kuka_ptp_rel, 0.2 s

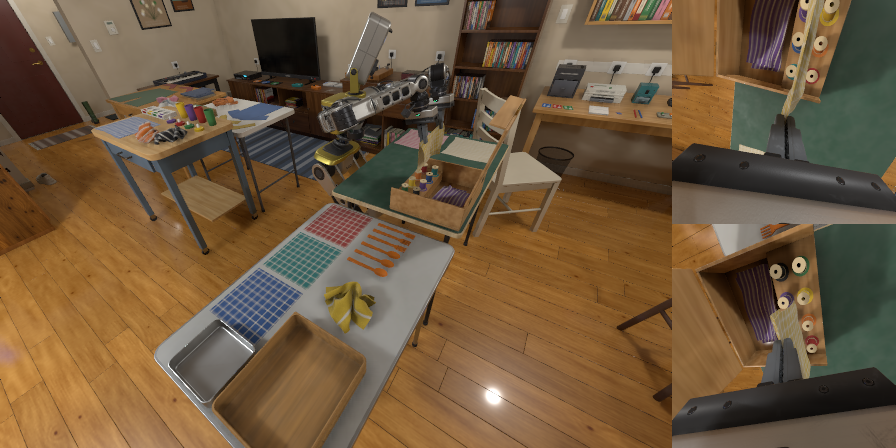R joints 114 38 -89 97 -81 95 -33, 477 -148 255, 25 2 -97, -97 -5 -25, 2. L joints 110 19 -83 89 97 -95 -16, 468 24 255, 24 -7 -97, -97 -5 -24, 2. Torso joints 292. Base. Camera 899 -1179 728, -52 57 -63, 78 63 -7

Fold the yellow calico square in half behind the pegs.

R: PTP_REL {A1 -0.61, A2 1.53, A3 -0.35, A4 -2.79, A5 -2.50, A6 -0.93, A7 -4.70}
R: GRIP(2.5)
L: PTP_REL {A1 -0.61, A2 -4.17, A3 -0.29, A4 -5.98, A5 -2.23, A6 1.74, A7 -1.89}
L: GRIP(3.5)
